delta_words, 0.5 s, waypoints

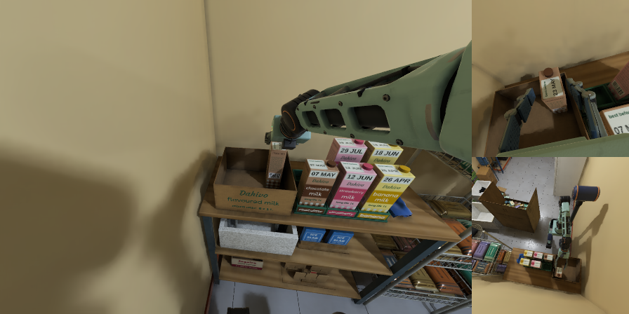R 162 307 529, 10 66 74, 99 0 -14, 74. Base. Head 4 35. Camera 552, 0 58 81, 100 0 0

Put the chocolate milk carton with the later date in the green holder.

R right 3 down 50 away 33 tipaway 0
